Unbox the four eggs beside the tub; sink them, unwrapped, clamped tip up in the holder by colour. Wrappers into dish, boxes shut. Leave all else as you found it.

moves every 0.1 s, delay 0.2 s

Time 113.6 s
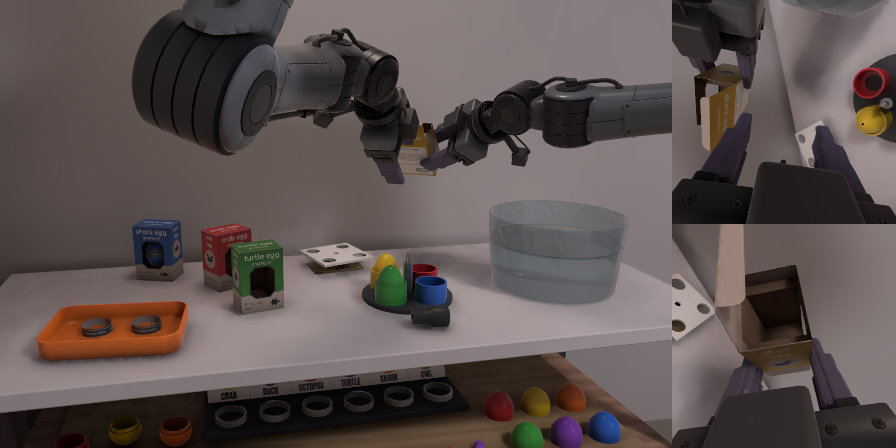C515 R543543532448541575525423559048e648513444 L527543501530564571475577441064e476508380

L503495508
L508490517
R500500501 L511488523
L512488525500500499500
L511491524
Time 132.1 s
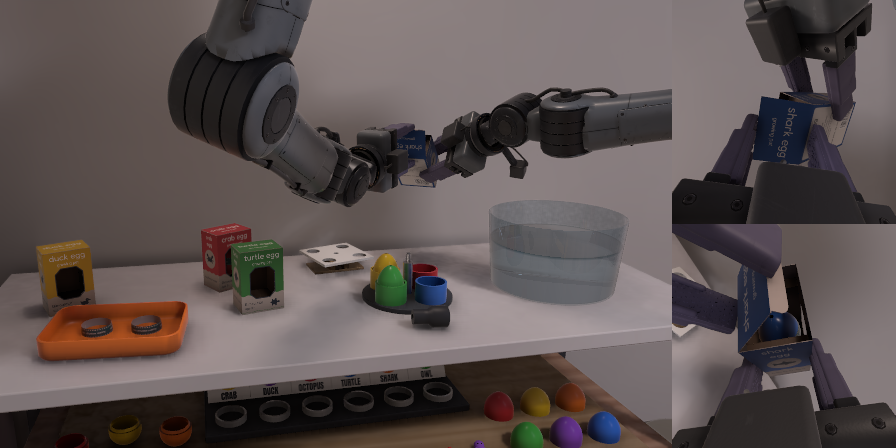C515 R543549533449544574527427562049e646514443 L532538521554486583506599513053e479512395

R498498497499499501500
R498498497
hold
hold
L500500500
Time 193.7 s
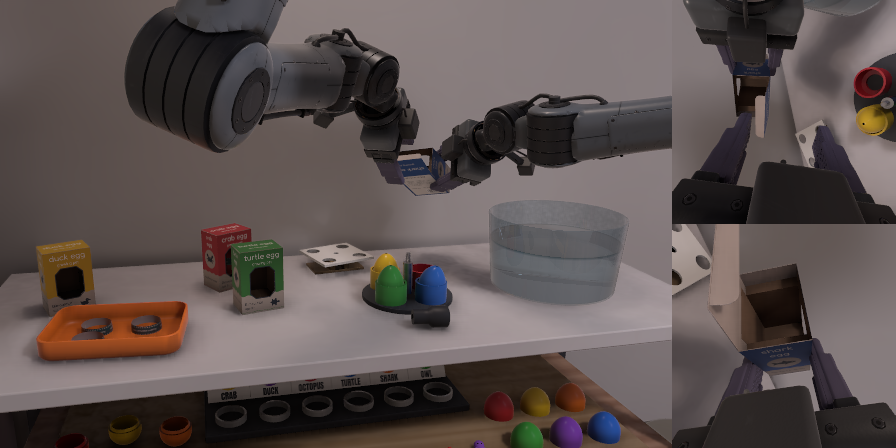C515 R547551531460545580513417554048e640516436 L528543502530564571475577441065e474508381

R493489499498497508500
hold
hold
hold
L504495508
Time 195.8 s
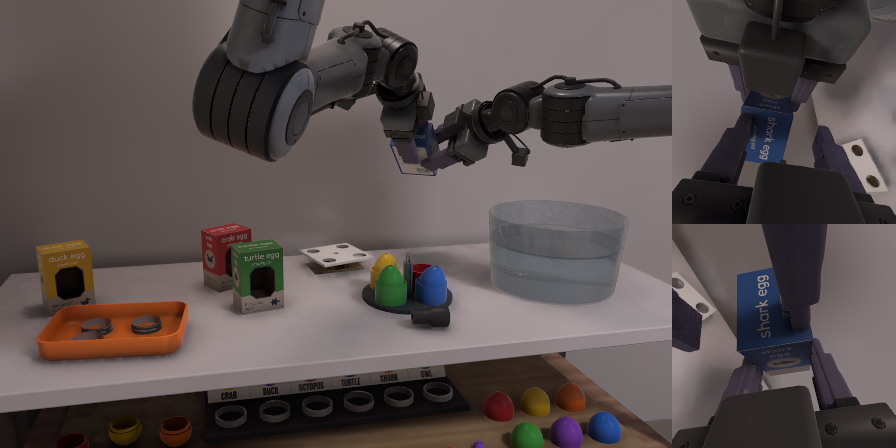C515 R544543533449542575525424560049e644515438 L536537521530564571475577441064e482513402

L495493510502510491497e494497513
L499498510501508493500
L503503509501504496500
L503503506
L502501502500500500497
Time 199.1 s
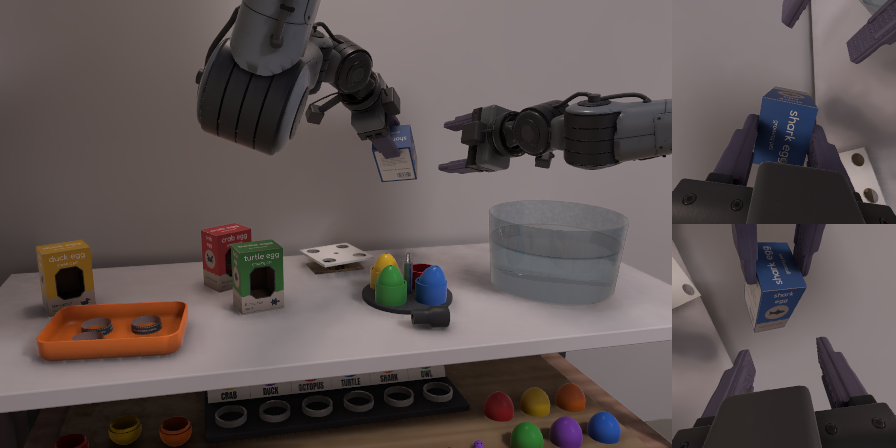C515 R549540522452523584514407533065e651514430 L525538528540561568501574433051e481512407

L462511502487474490500
L461511503487474491500
L461511502488473491500
L461510501489473492500
L461510500489473493500
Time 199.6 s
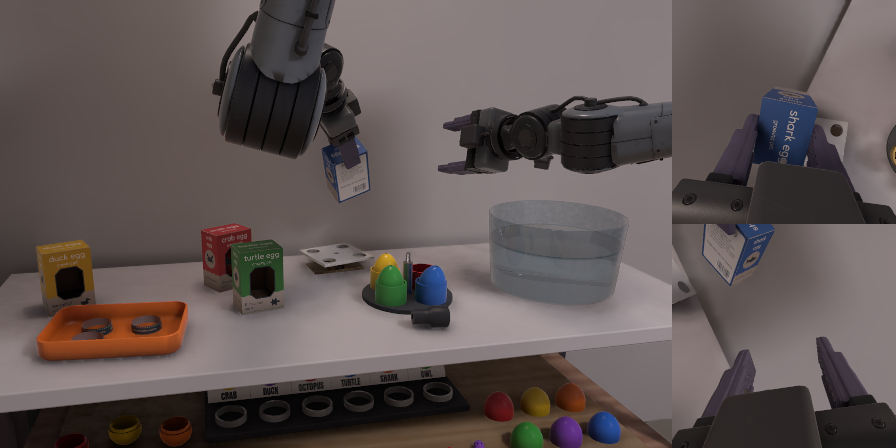C515 R549540522453522585513406531065e649515430 L503544529520572566549551429051e486513407

L461509500489472493500e512502510
L462510500490472493500e511501510
L462510498491472494500e506500510
L461509497491471494500
L462508497492471494500
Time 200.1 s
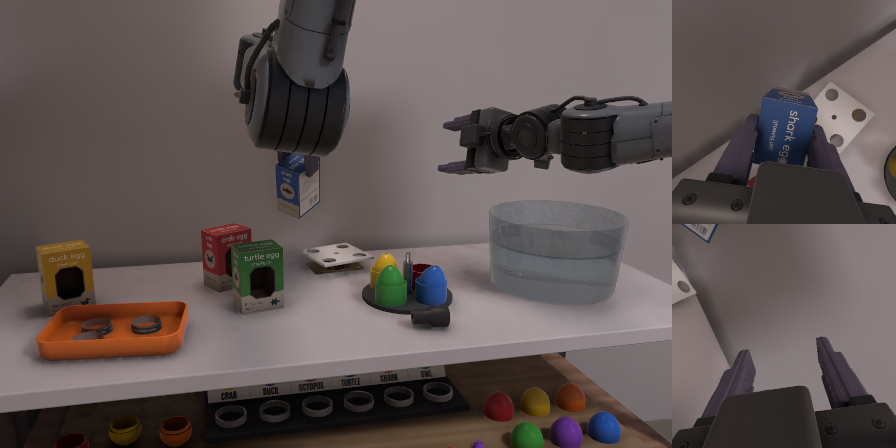C515 R550540522453522585513406531065e649515430 L482549529499583556586530458051e491514412

L464508497493471494500
L464509496493471494500
L464508495494471494500
L465507495494471494500
L467508494495470494500
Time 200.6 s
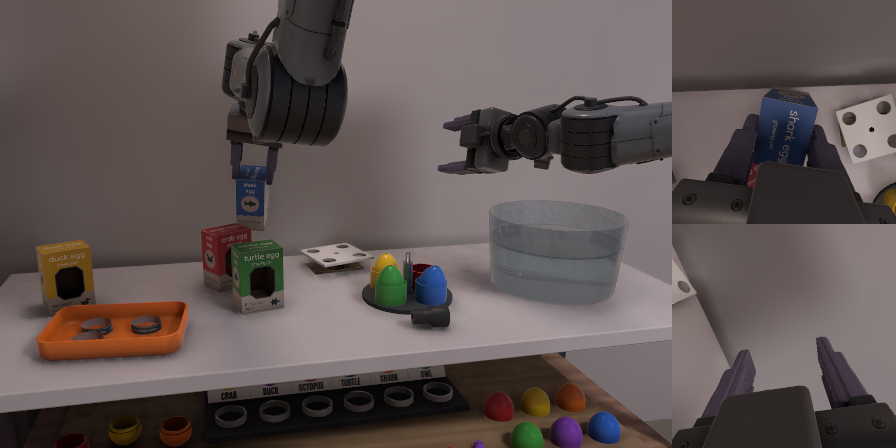C515 R549540522453522585513406532065e649515430 L461554527484591538599515507051e491513419

L468508494495470495500
L469508492495471495500
L469508492496470495500
L470508492497470496500
L471508492497470497500
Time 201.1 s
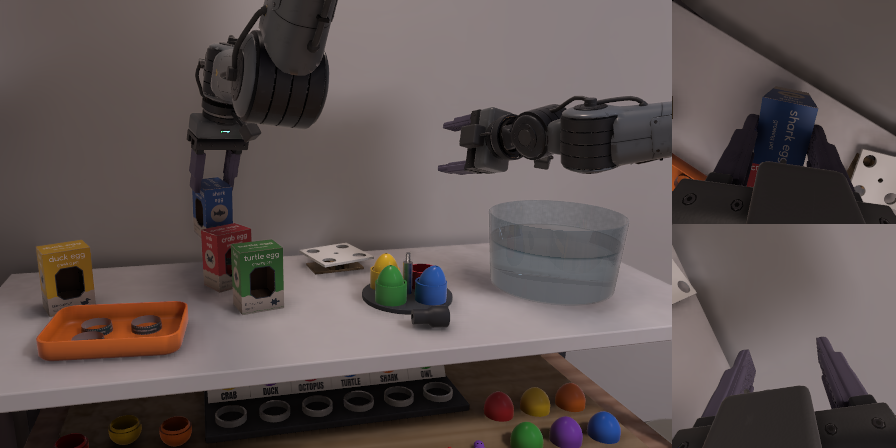C515 R549540522453522585513406531065e649515430 L443559523479596518581507559051e486509427

L471509491497470497500
L472511491497470497500
L472512491498470498500
L476516493499474499500
L483522495499481499500
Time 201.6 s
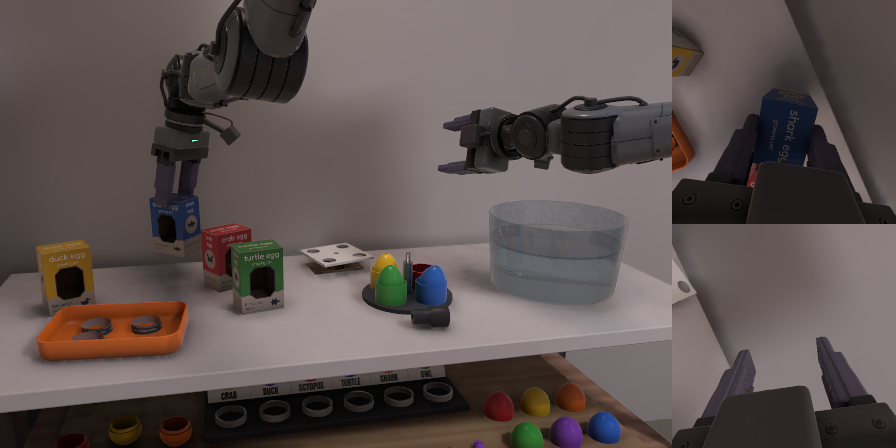C515 R549540522453522585513406531065e649515430 L427564518480598500536507593051e479502437

L492523497500489499500
L497518499
L500511499500500500512
hold
hold
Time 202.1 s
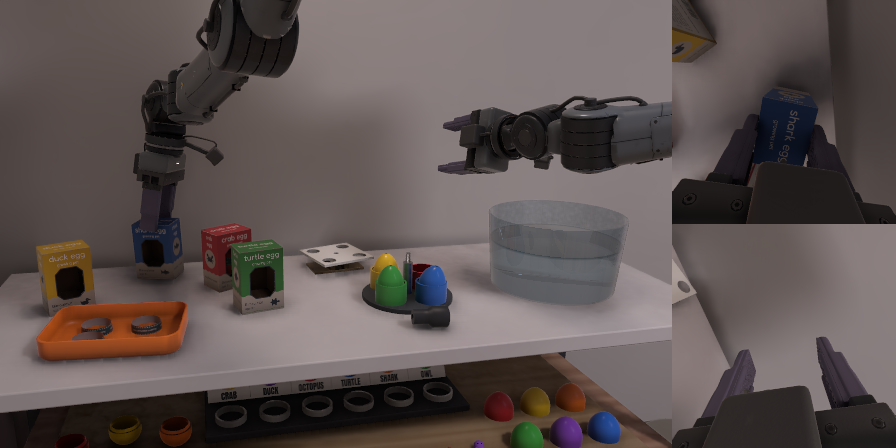C515 R549540522453522585513406532065e649515430 L421575516483598494512508599051e476495445

hold
hold
hold
hold
hold
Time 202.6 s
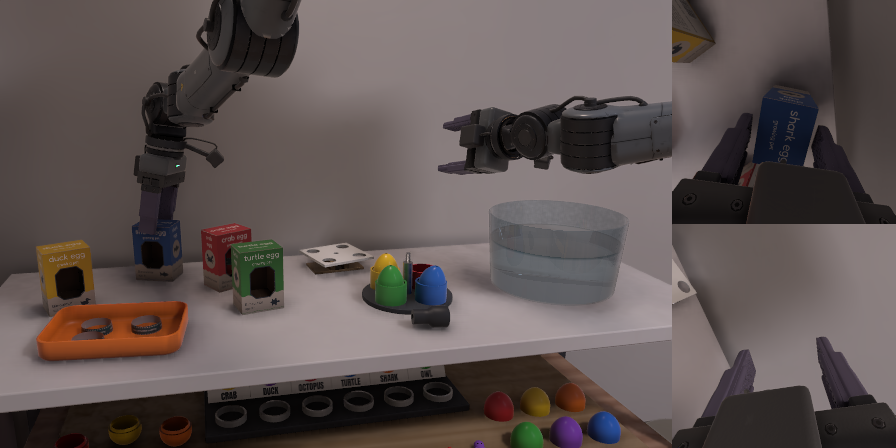C515 R549540522453522585513406532065e649515430 L421575516483598495512508599063e476495446

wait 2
L500492500
L503482500500498500500
L515474496502491497500
L528473493504483495500
L536480489505477494500
L538488489505473494500
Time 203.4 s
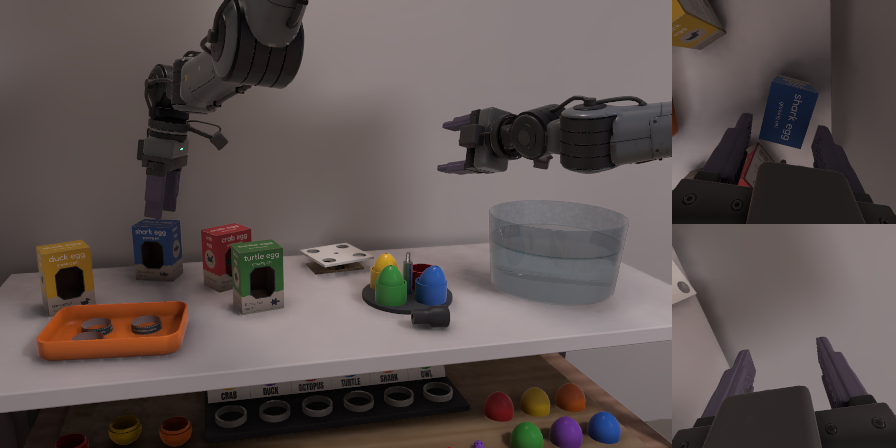C515 R549540522453522585513406531065e649515430 L425566515486599496503505600063e478499442

L537494489503471494500
L535497490501471495500
L533500490499473495500
L531503490497475494500
L523504492497480495500
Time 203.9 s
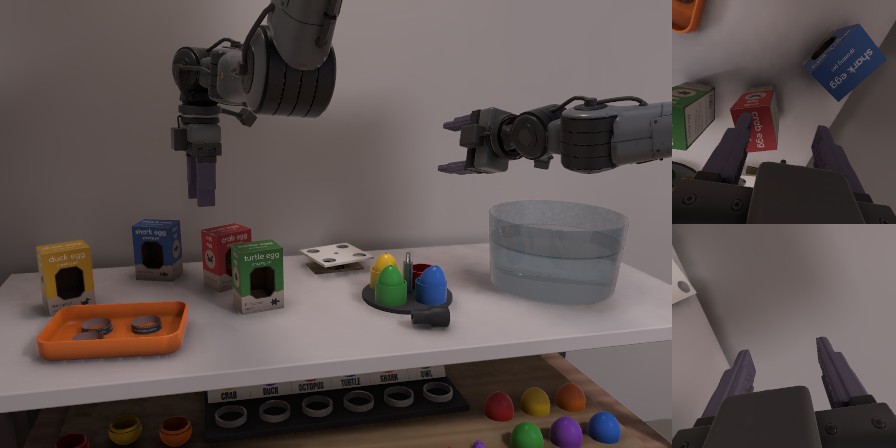C515 R549540522453522585513406532065e649515430 L445561510497600498454501589063e488507434

L515503494497486496500
L508502497498493497500
hold
L500500500
hold
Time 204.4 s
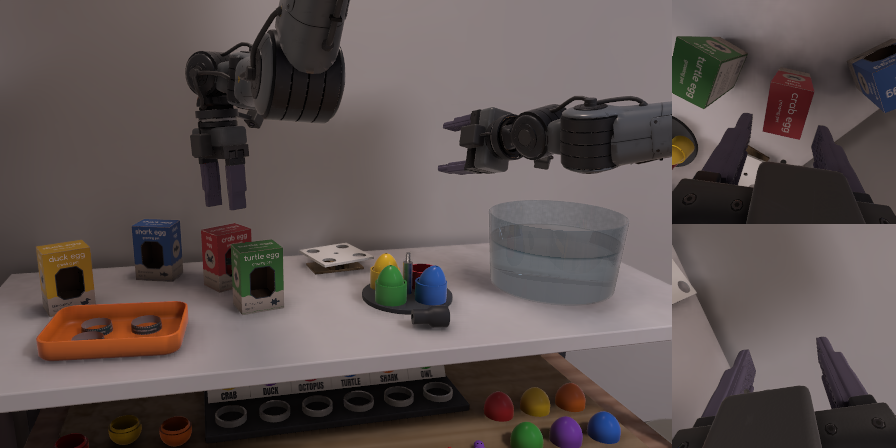C515 R549540522453522585513406532065e649515430 L454563506506600494432508572063e490508432

L500502499
L500508499
L500514499500501500497
L499518499
L499519499
L500517500
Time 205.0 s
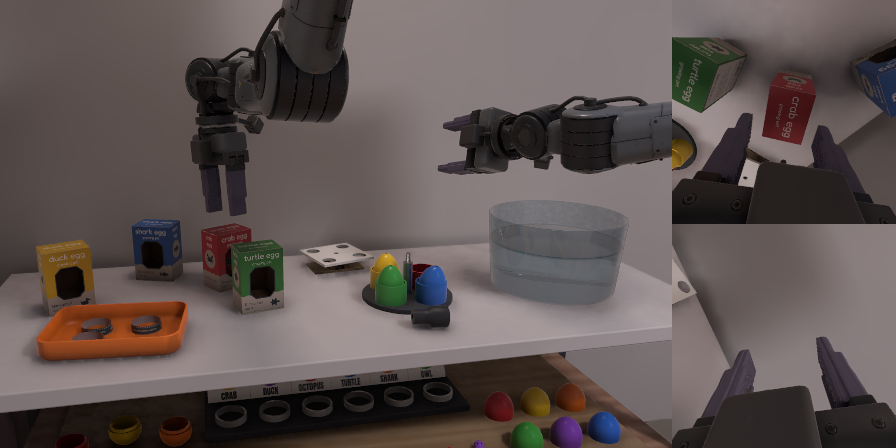C515 R549540522453522585513406532065e649515430 L454565506506600494432509573063e492508433

L500514501500500500497
hold
L500502500500500501497
hold
L500500499500500500497
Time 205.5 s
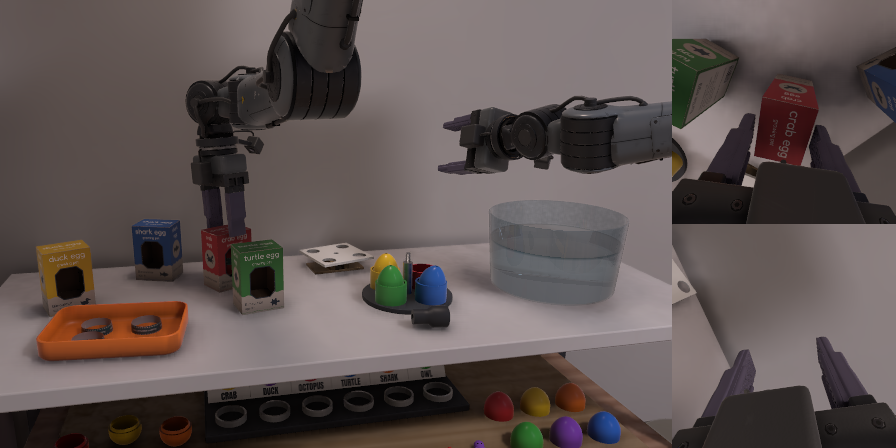C515 R549540522453522585513406531065e649515430 L454574506506600494432509573058e495508435

hold
L500500500500500500497
hold
hold
hold
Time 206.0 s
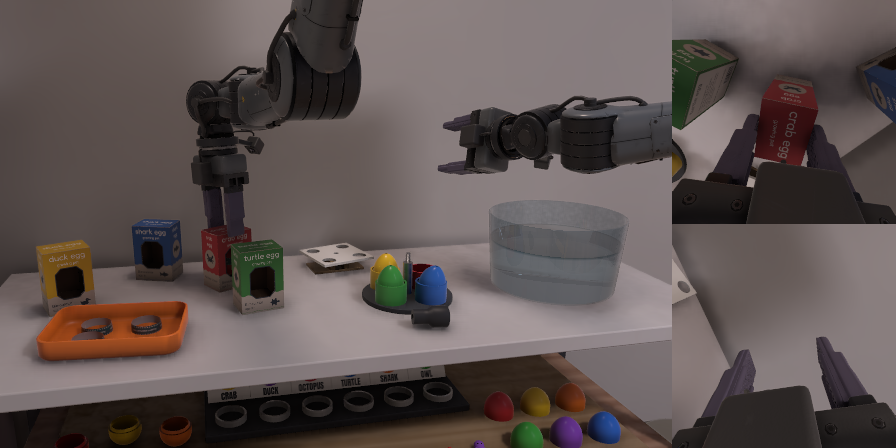C515 R549540522453522585513406532065e649515430 L454574506506600494432508573051e495508435

L501491501500502500500
L502482501501506501500
L504480503504514503500
L508483504505523504500
L513486505506530504500
L514488506506533505500
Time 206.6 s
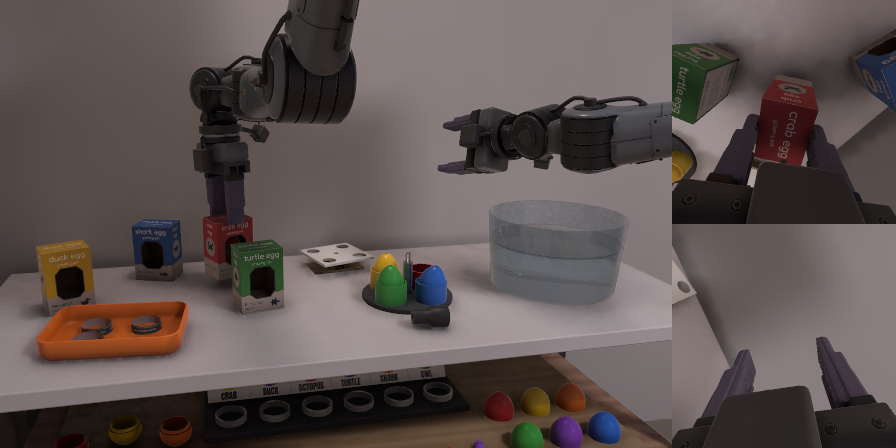C515 R549540522452522585513406532065e649515430 L455568506503600496441505580051e494509431

L516491506506534505500
L516493506505534505500
L517493506505534506500
L517493506506533507500
L518494506506533507500
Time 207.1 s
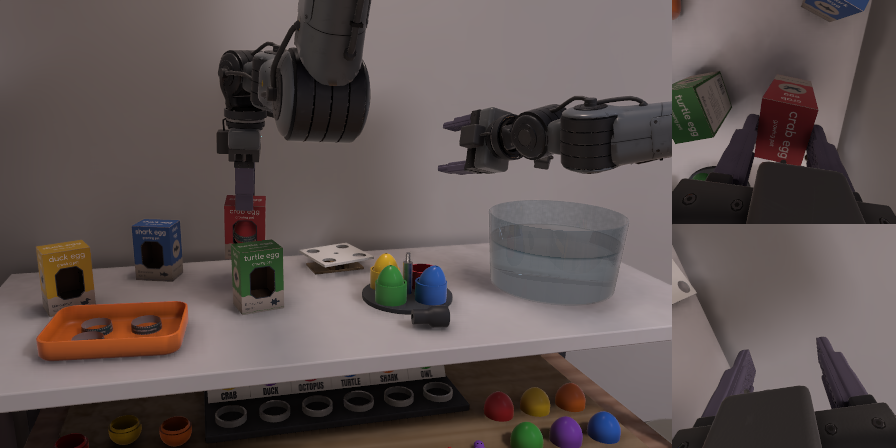C515 R549540522453522585513406532065e649515430 L463562510494600508498492600051e497513422

L518494506506533508500
L518494507507533508500
L519494506508533509500
L520494507508532510500
L520493507509531511500e505502481
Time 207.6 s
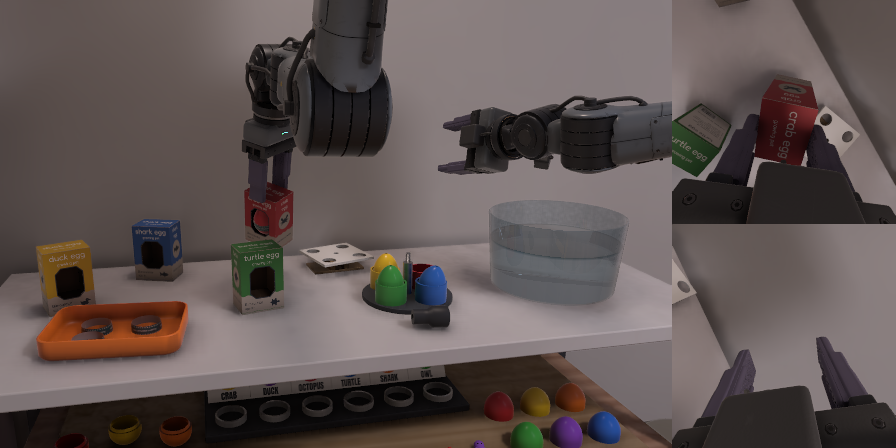C515 R549540522453522585513406532065e649515430 L472559513490597522554487583051e503516413

L520493507510531511500
L521493507511530512500
L523493508513529512500
L523492507515529513500
L525492506515529513500
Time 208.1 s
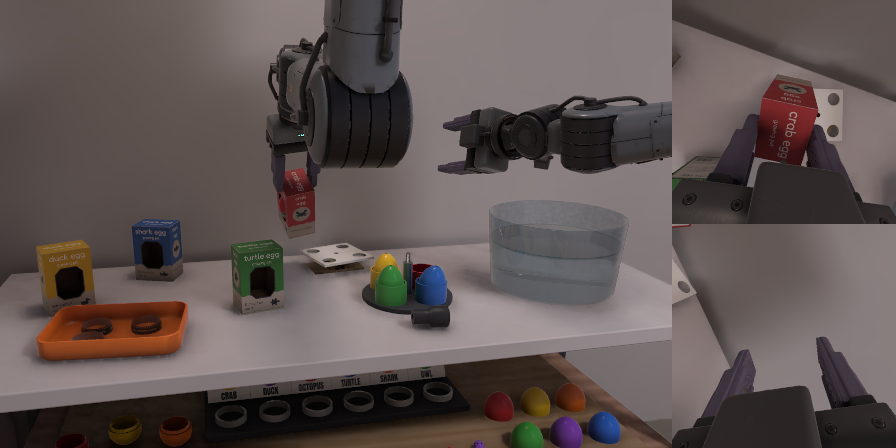C515 R549540522453522585513406532065e649515430 L483555516491589544594493535051e506517403

L525491506516528513500
L526490507517527513500
L527491505517527514500
L527491504517526516500
L527490504518525517500
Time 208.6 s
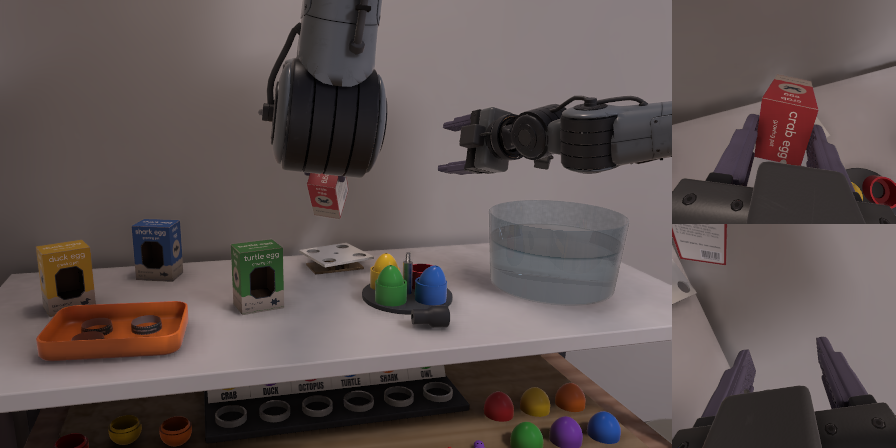C515 R549540522453522585513406532065e649515430 L498550521503569572595519477051e498516391

L527490504518523518500
L527491503517522520500
L527491502517521522500
L527491502518519523500e491498501
L527491502518518524500e493499503
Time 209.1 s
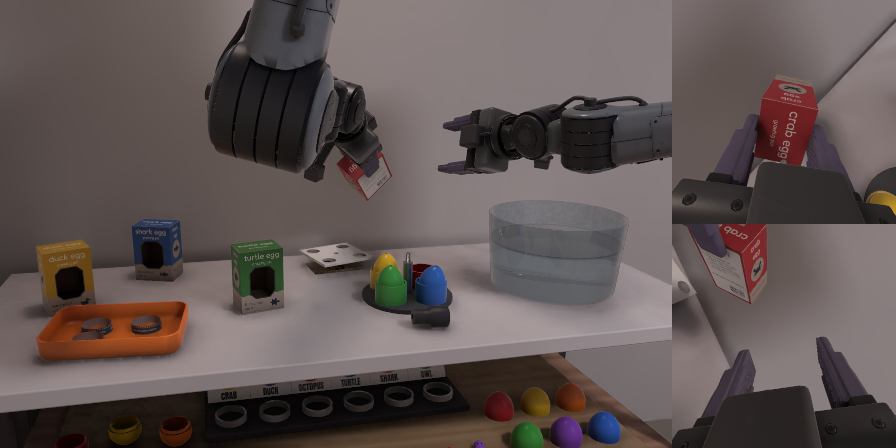C515 R549540522453522585513406532065e649515430 L513545523521547586564560452051e487513387

L527491502517517525500
L524492502517515525500
L523494501516513523500
L518495501512510518500
L512496501508507512500
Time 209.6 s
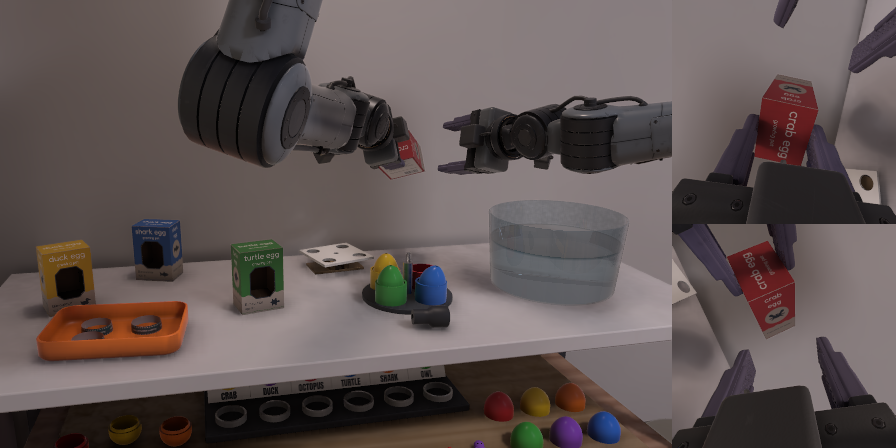C515 R549540522453522585513406531065e649515430 L528540524532531590512592464051e482512389

L506498500504504506500
hold
hold
hold
R497502507
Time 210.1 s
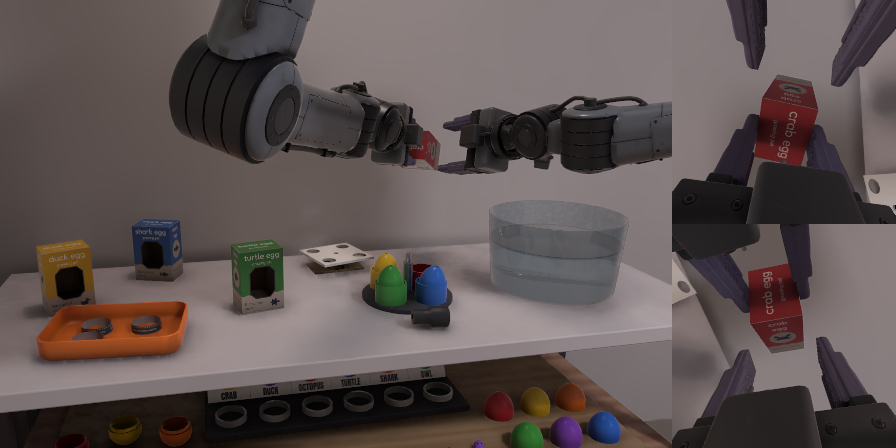C515 R549540522453522585513406532065e649515430 L534539524537526589490597476051e480512392

R493504513500499500495
R490505518
R489505519500500500500
R490505517
R491504514500500500495
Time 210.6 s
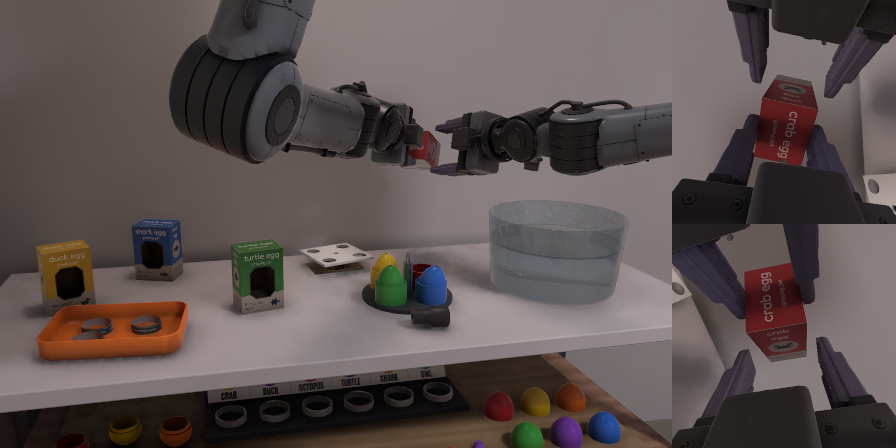C515 R546542528452522585513406531060e646515433 L534539524537526589490597476051e480512392

R496502509
R499500503500500500495
L500500500
R500500500500500500495
hold
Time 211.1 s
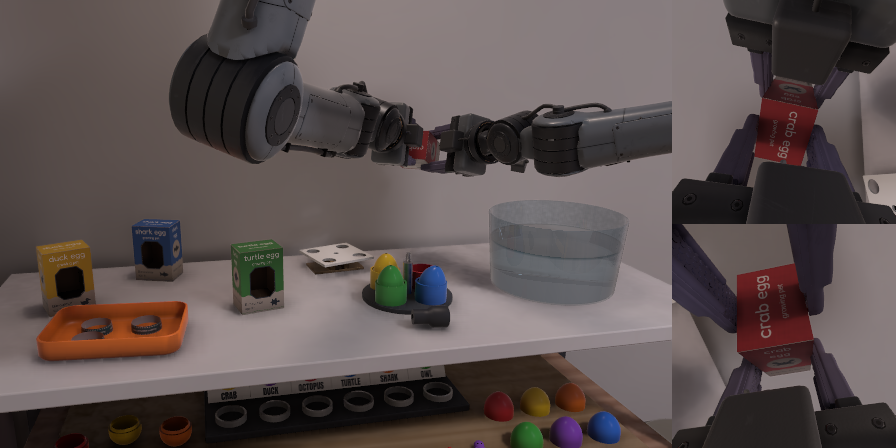C515 R543543533452522585513406531050e641516437 L534539524537526589490597476051e480512392

R500500500500500500495
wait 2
R500501500497500501500 L500500500503500499500
R500503500494500502500 L499500499506500498500
R500504500492500503500 L499500498508500497500
R501505500490500504500 L499500497509500496500
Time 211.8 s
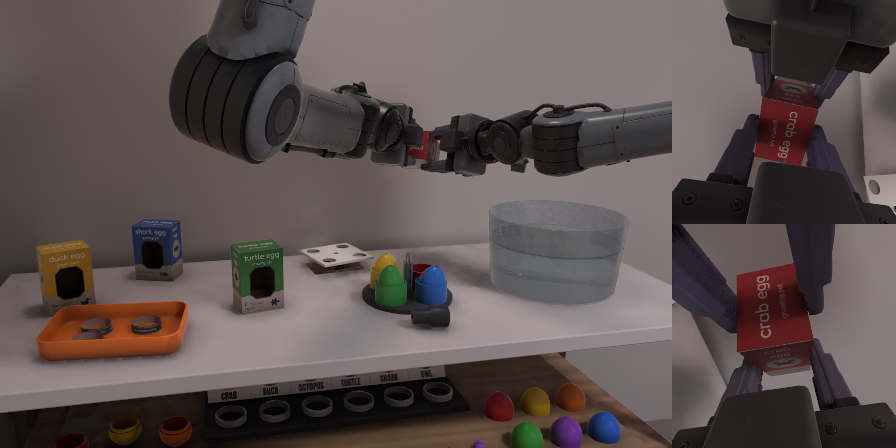C515 R543543533452523585514407533049e641516437 L534538524537524590491597478051e480512392

R501505500489500505500 L499500497511500496500
R500505500489500505500 L499500497512500495508
R500505499488500505500 L498501497512500495500
R500505499488500505500 L499501497512500496508
R499504498489500505500 L499501498511500496500
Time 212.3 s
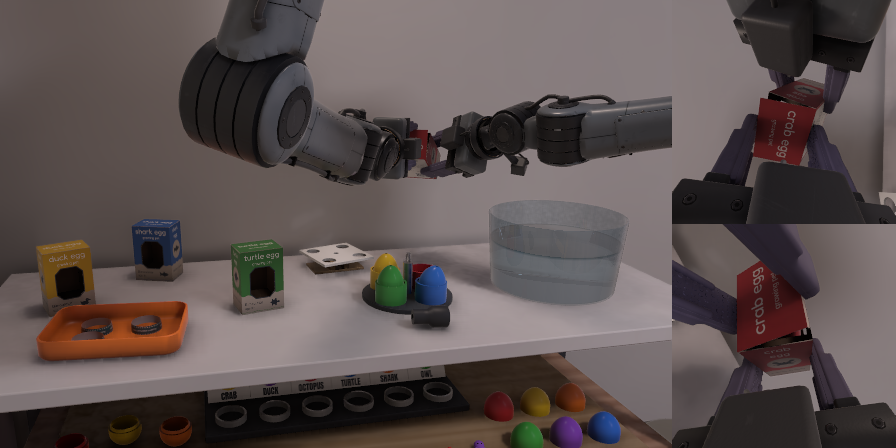C515 R543546533450534580519415549049e642516437 L533538523538504592499600496054e483513390

R498503497490499505500 L499501499510499497500
R498502497491499505500 L499502499508499497500
R499501497493499504500 L500502499506500498510
L500502500503500499509
R500500499499500501500
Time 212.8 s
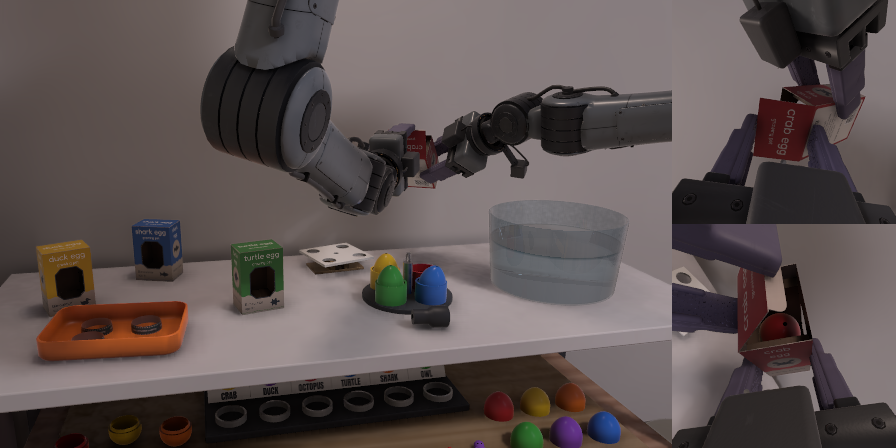C515 R544549533448545572526428564049e643515438 L532538521537482591507598517054e487514391

R500500500499500500505
R499500500500500500500
hold
hold
hold
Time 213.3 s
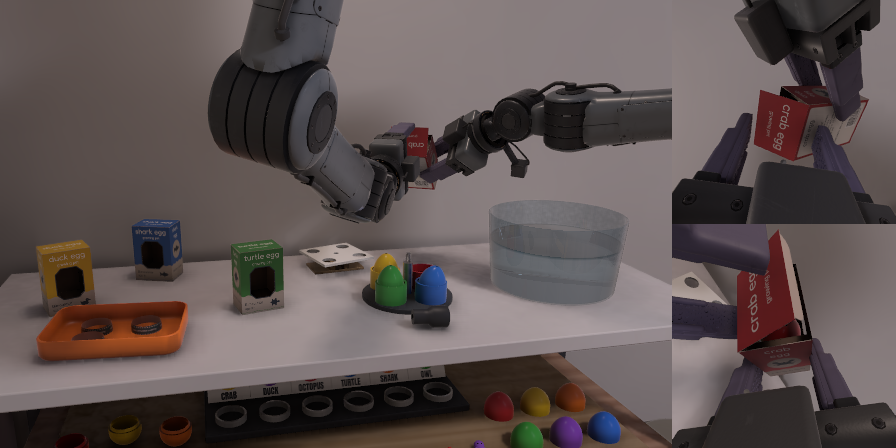C515 R543549532446546570527430567049e643515438 L532539521537479591508598519063e488514392

hold
R500498501503500500500 L496505490500500501497
R500495501506500499500 L492509481
R500493501507500497500 L491507481499500501497
R501490503509500496500 L494500488496500500500
R501487504511500496500 L497488496489500495497
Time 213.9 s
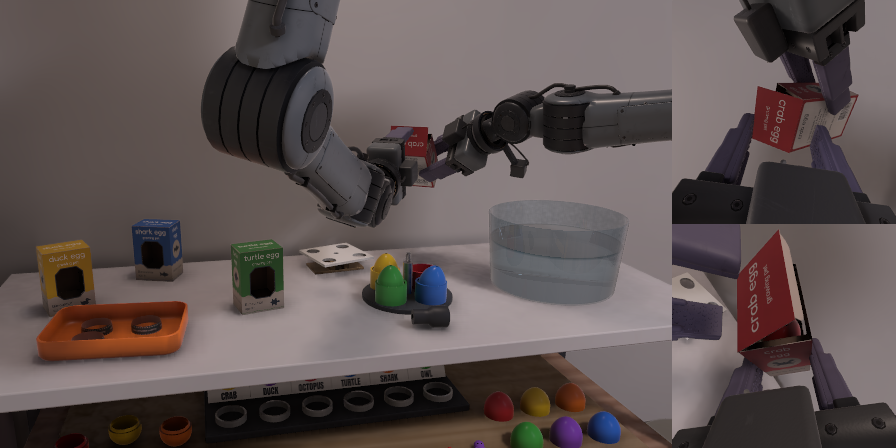C515 R543548532446543572527427563048e643515437 L531541517537480591507598519060e486514389

R501486503512500496500 L499476500481500489500
R500485503513500495500 L500464504473500481497
R501483505513500494500 L501456505467499475500
R501483505513500494500 L501457503467498472497
R501483505513500495500 L501464501470496472500
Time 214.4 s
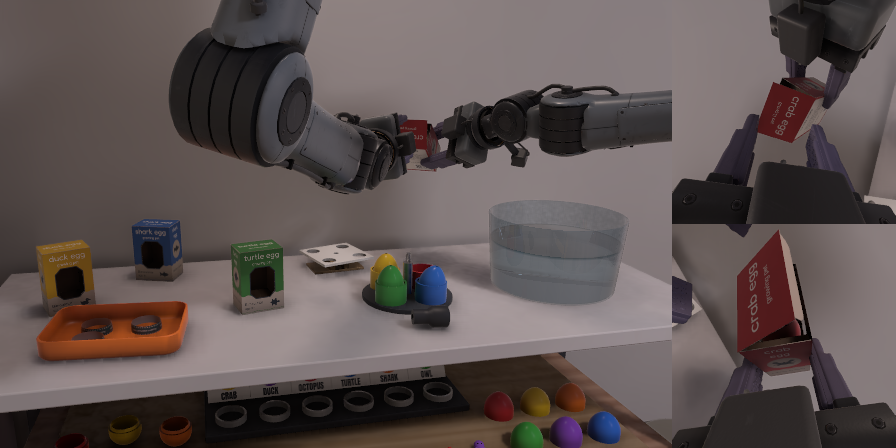C515 R543541534449532580520414547048e643515438 L529531515536500593523597491051e482511380

R501484504511500496500 L501474503474492474497e506505513
R502484504510500496500 L502483507476489476500e514508518
R502483504510500496500 L505488512475487476497e518510528
R500483504510500496500 L505489516474486476500
R500484504509500497500 L505491518475486478497
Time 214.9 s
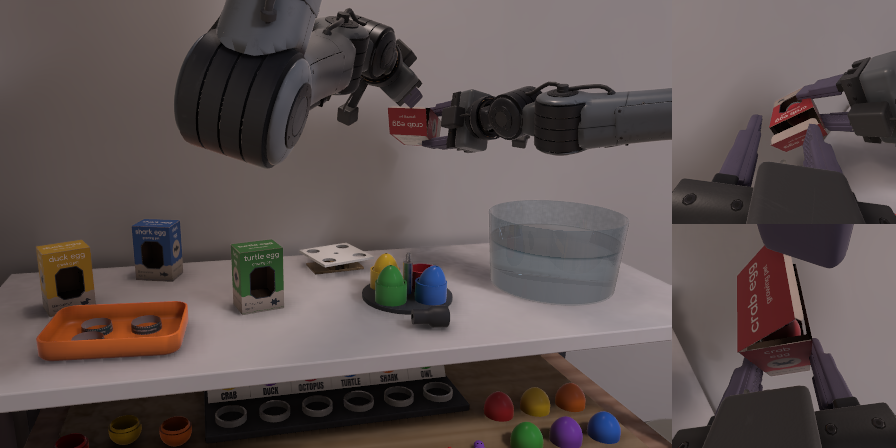C515 R544532536452518586511404527048e644515440 L530514517534532589568557454045e484512384

R500486503507500497500 L507493517477487481500
R501490502506500497500 L507496513481490486497
R501493501505500498500 L505500509485493491500
R500497500504500499500 L502509505490497496497
R500499500503500499500 L501517501494499500500
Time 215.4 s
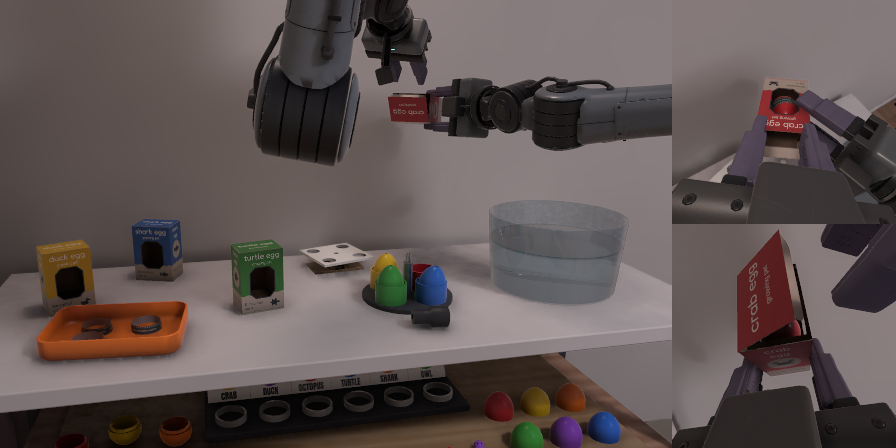C515 R544524538453508588505401511048e644514442 L533509525530556577591507459036e496516408

R500500500502500499500 L498518495499500500497
R500500500502500499500 L497514490505501498500
L496512487512501495497
R500500500501500500500 L495511487517500493500
R500500500501500500500 L496514492518499493497
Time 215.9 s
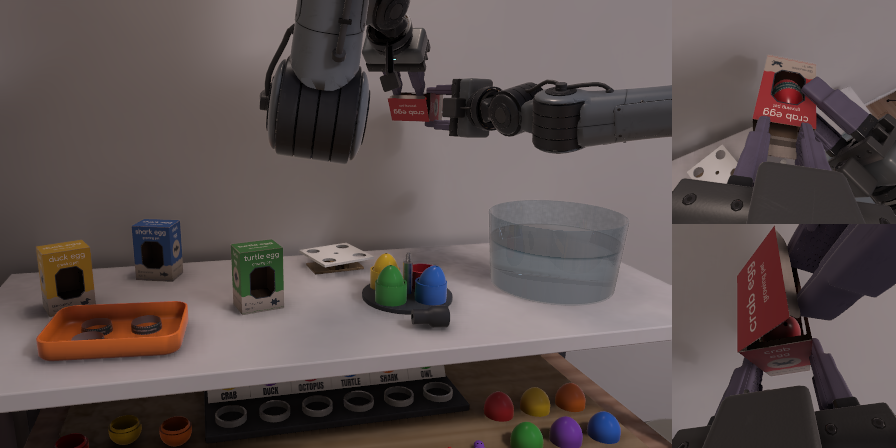C515 R545523538453504588502400506048e644514443 L533516525531559574592500462030e496516407

R500500500501500500500 L498516498516499494500
R500499500501500500500 L500515504511500496497
L502512506507500497500
R500499500501500500500 L503505508508500496497
R500500500 L504499508511500495500
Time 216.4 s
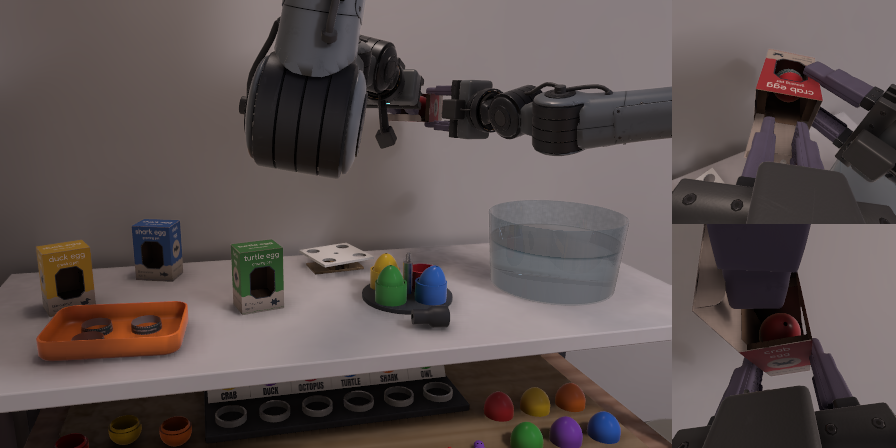C515 R545523538453503588502400504048e644514443 L532523521536535587592500462021e495515387

L504495509517500493500
R497500497500498500500 L504494509520500492500
L502496505513500494500
L501498502505500498500
hold
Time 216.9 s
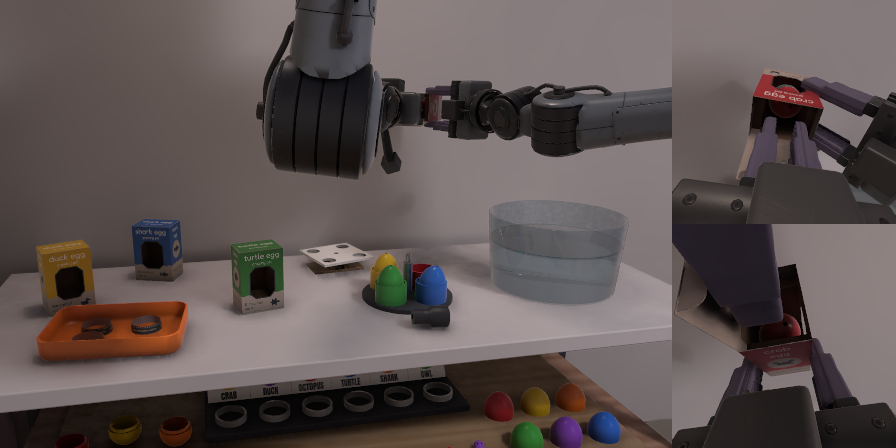C515 R544523538453502588502400503048e644514443 L533524526538511592592500462018e499516387

hold
R500499500503501499500 L503501506503500499500
R500499500506501497500 L505502512506500497500
R500498501511500495500 L506503516510500495500
R500497501516500494500 L506504514515500494500
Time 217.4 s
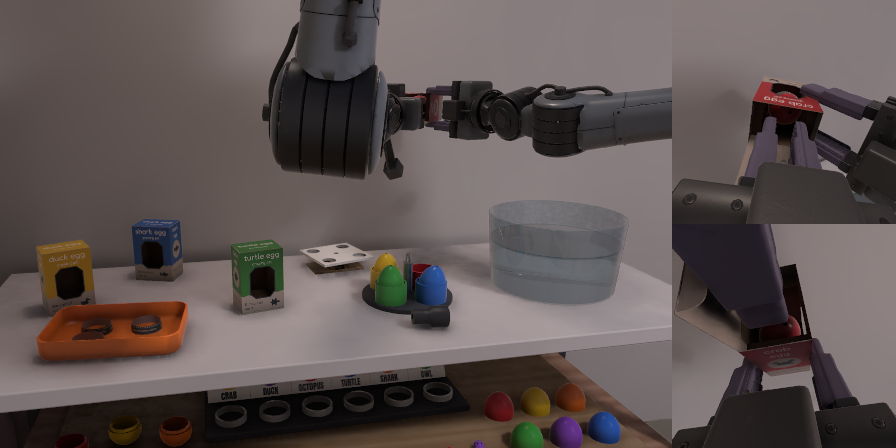C515 R544523538453500588501400501048e644514443 L534523528538500592592501462018e500516388

R500493498519500492500 L504499507519500492500
R498488493521500491500 L501493498521500491500
R498479489524500490500 L498485492524500490500
R496471486526500490500 L497478489526500489500
R496466484526500489500 L497472488527500489500
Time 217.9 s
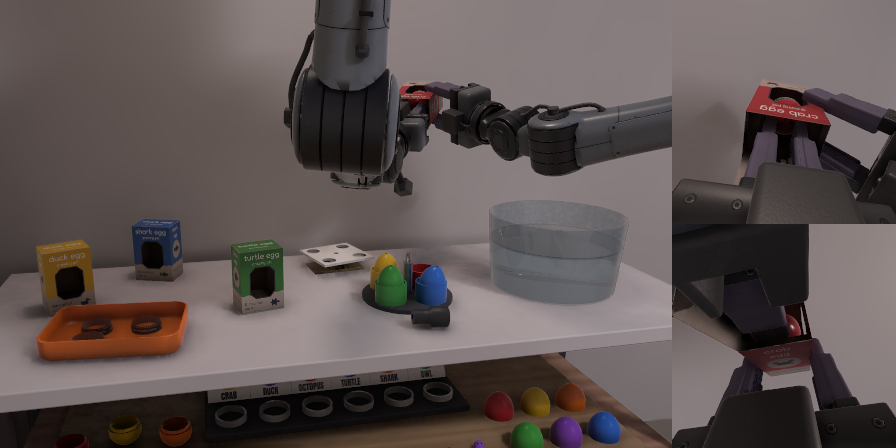C515 R544520537452480585488405471048e643514446 L536523532536468588592500462018e504517398

R495464482526499489500 L498469486527500489500
R495465482526499490500 L498469487526500489500
R496468483525500491500 L498472488524500490500
R496473485522500491500 L497479487522500491500
R497478488518500492500 L495488485519500492500
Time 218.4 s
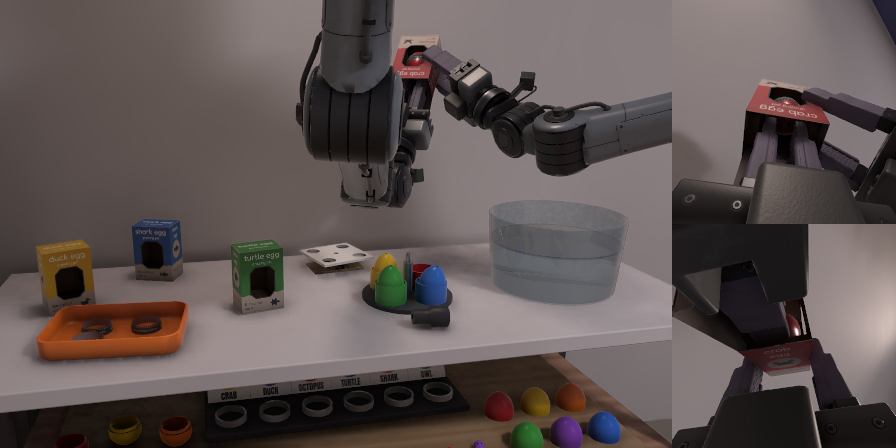C515 R542502528444452568471434430048e647511453 L535509526525424560592500462018e506516411

R498487493511500496500 L496502487511500495500
R499496497 L496512490
R500504501498499501500 L497516492498500501500
R501507504494499502500 L498515496495500502500
R502513507489500504500 L498514500490500504500
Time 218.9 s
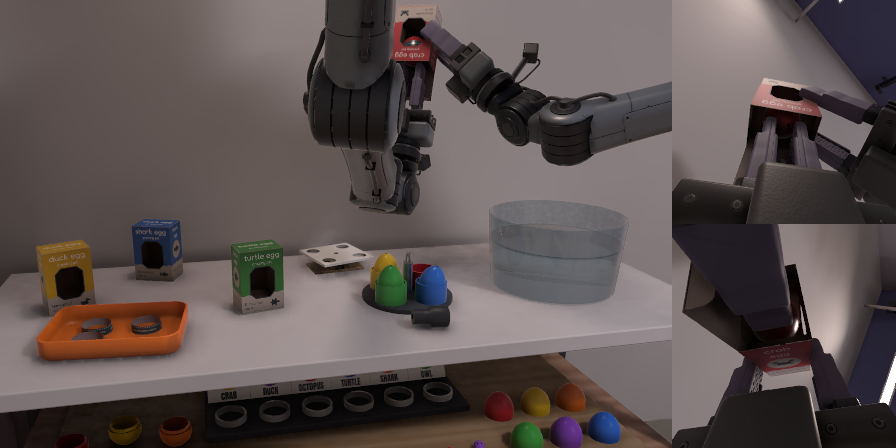C515 R541493523439442554465458416048e650508459 L533506519516409538592500462018e507515420

R502519510484501507500 L499513502484500507500
R503525513478500509500 L499516502478500509500
R504530516474500511500 L499519504474500511500
R505534518471500512500e491507485 L500520507471500512500
R504535518469500512500 L500519508469500513500
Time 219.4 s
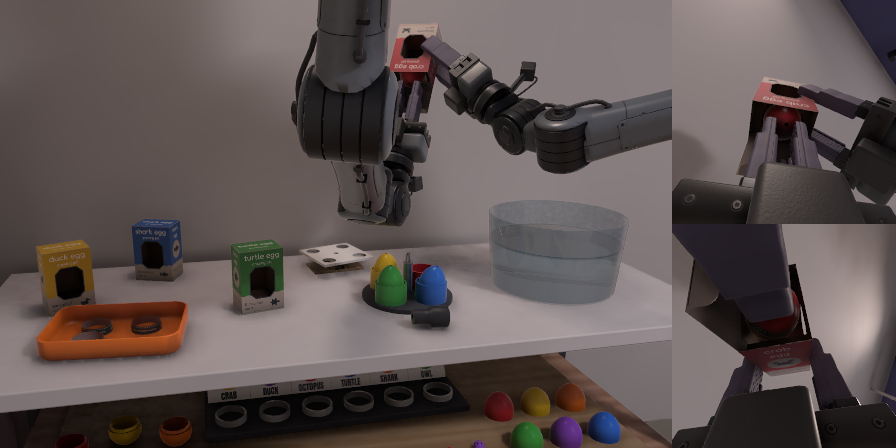C515 R542501527444451567471436429048e647511453 L532514519524423559593500462018e504517407

R505533517470500512500 L501516509470500512500
R504529514472501511500 L501513509472500512500
R503521511477501509500 L501508508476500510500
R502514507482500508500 L500503505481500508500e500498491
R501507503487500505500 L501501502487500505500e501499494
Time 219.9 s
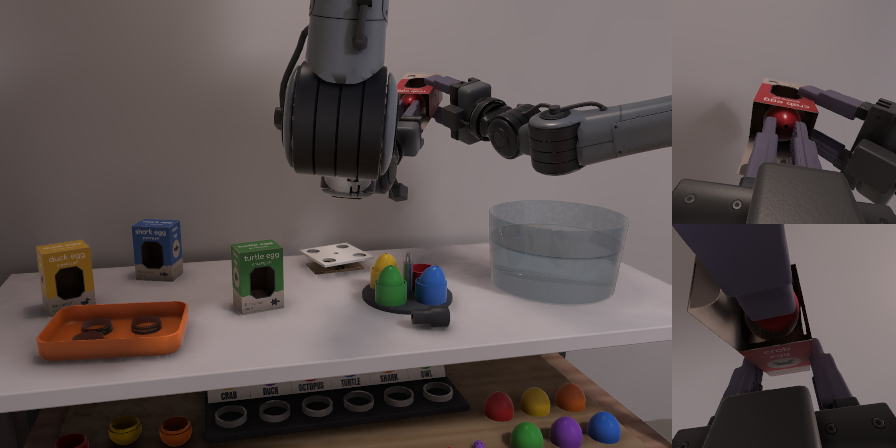C515 R544518536451479585488405470048e643514445 L533522522536466587592500462018e502516388

R500502500492500503500 L501499501492500503524
L500498500496500502500
R500500500 L500499500
R501500501500500500500
hold
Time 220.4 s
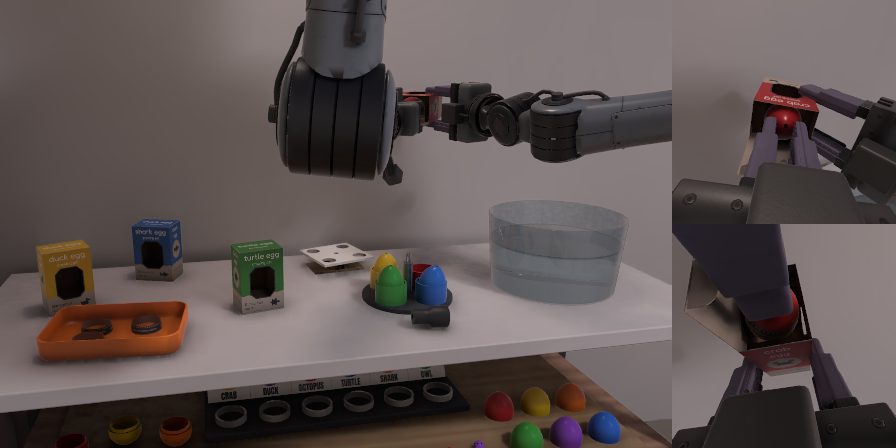C515 R544523538453497588499400496048e643514444 L533523524538495592592500462018e502516385

hold
L500500501501500500500
R500499500504500498500 L501502504505500498500
R500498499509500496500 L503504508508500496500
R500497499510500496500 L504504509509500496500
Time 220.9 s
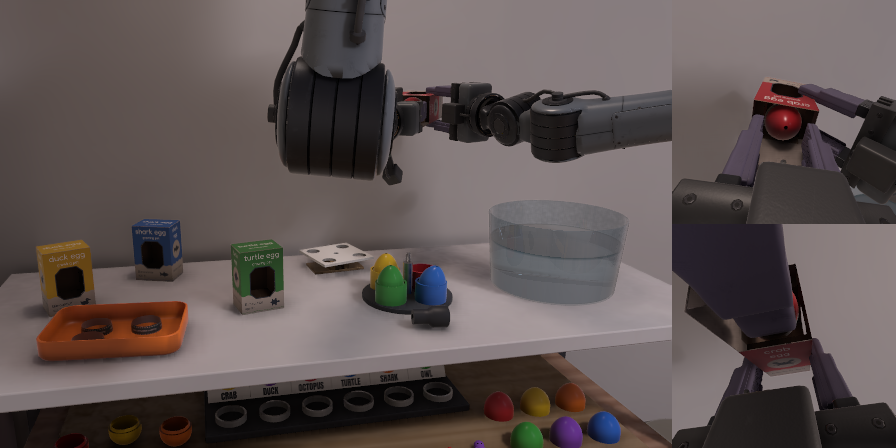C515 R545523538453497588499400496048e644514444 L533523524538495592592500462042e502516385

R499496498509500497500 L504501507509500496500
R499494498508500497500 L503498504508500497500
R499493497506500498500 L501496502506500498497
R499496498503499499500 L500497501503500498500
L500499500501500499500
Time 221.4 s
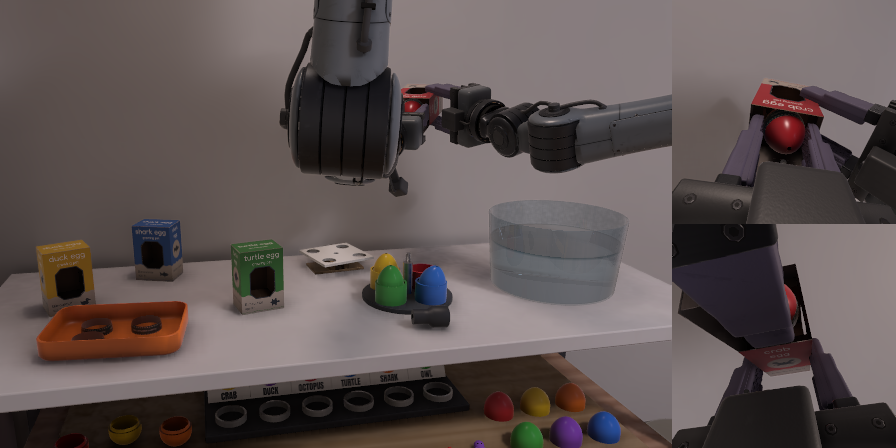C515 R544521538453486587492402480048e643514445 L534524528537477590592500462042e504517391

hold
hold
hold
hold
hold
hold
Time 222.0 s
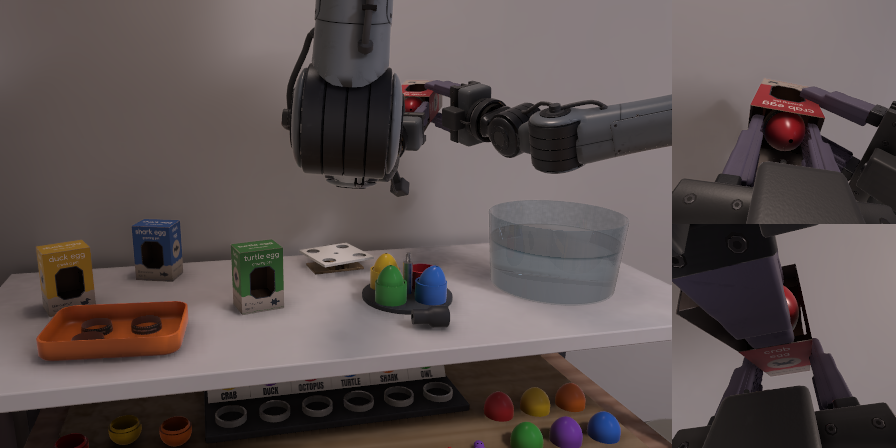C515 R544520537452484586491403477048e643514445 L535523528537474589592500462042e504517392

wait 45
L498501494497500502500
L495502488492500503500
L493503484488500505500
L493503483486500506500
L492501483484500507500
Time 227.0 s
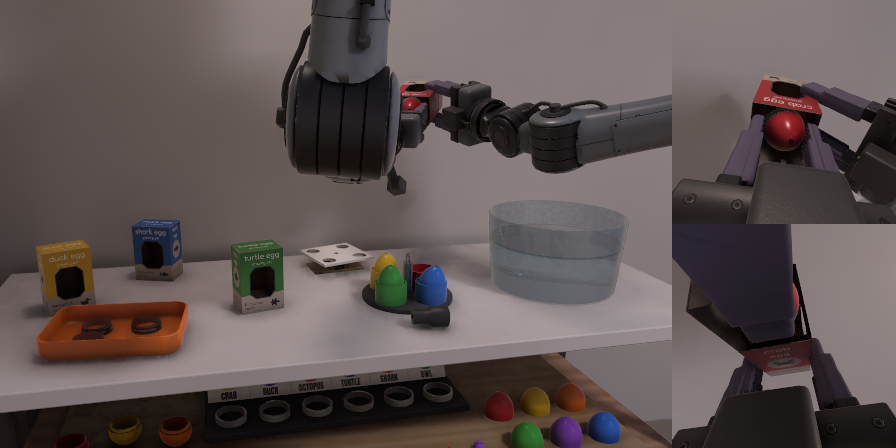C515 R544520537452484586491403477048e643514445 L533524525537483591592500462041e503516388

R501500500 L492498483484500507500
R509503499 L494496486486500506500
R520507497 L496496490488500505500
R534512494 L500498497491500503500
R541517490499500501500 L502500504494500502500
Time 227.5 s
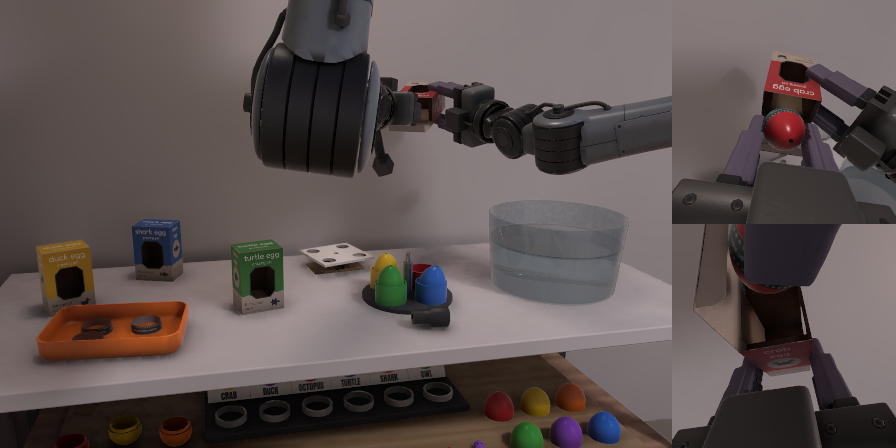C515 R545521537452484586491403477048e645514445 L529523517538511592592500462041e498514377

R535523481492500505500 L503501507495500502500
R523528473483499510500 L502501506495500502500
R509530467477499514500 L501502505495500502500
R500529466474499515500 L502502506495500502500
R494528465474499515500 L502502506495500502500
